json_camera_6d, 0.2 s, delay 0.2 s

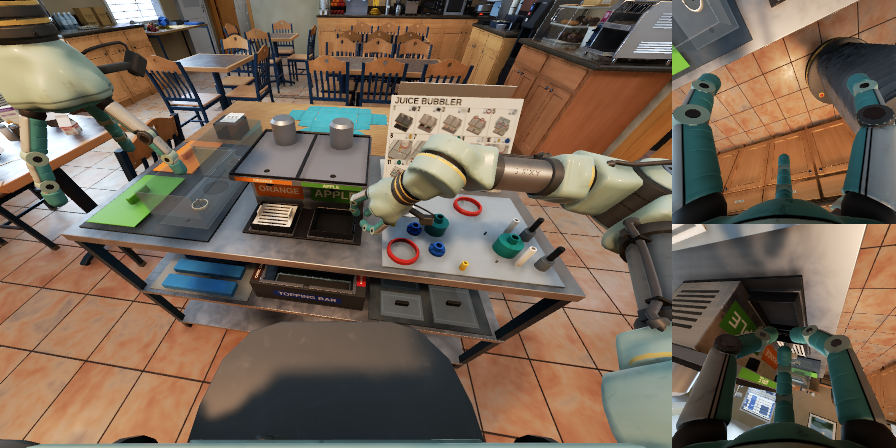R 66 -20 538, -38 27 89, -74 49 -46, 17, tips 0 -17 147, 14 8 146, -14 9 146. L -321 -86 338, 0 70 72, 100 0 0, 142, tips 0 82 147, 71 -41 147, -71 -41 147. Base. Camera 504, 0 -69 -72
{"right": {"position": [0.066, -0.020, 0.538], "rotation": [0.555, 0.832, -0.014, -0.742, 0.487, -0.461], "gripper": 0.017, "thumb": [0.000, -0.017, 0.147], "index": [0.014, 0.008, 0.146], "middle": [-0.014, 0.009, 0.146]}, "left": {"position": [-0.321, -0.086, 0.338], "rotation": [-0.002, -0.718, 0.696, 1.000, -0.001, 0.001], "gripper": 0.142, "thumb": [0.000, 0.082, 0.147], "index": [0.071, -0.041, 0.147], "middle": [-0.071, -0.041, 0.147]}, "base": [0.000, 0.000, 0.000]}

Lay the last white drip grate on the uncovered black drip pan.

{"right": {"position": [0.133, -0.057, 0.569], "rotation": [0.721, 0.680, 0.130, -0.487, 0.632, -0.603], "gripper": 0.017, "thumb": [0.000, -0.017, 0.147], "index": [0.014, 0.009, 0.147], "middle": [-0.014, 0.009, 0.146]}, "left": {"position": [-0.321, -0.086, 0.338], "rotation": [-0.001, -0.718, 0.696, 1.000, -0.001, 0.001], "gripper": 0.142, "thumb": [0.000, 0.082, 0.147], "index": [0.071, -0.041, 0.147], "middle": [-0.071, -0.041, 0.147]}, "base": [0.000, 0.000, 0.000]}
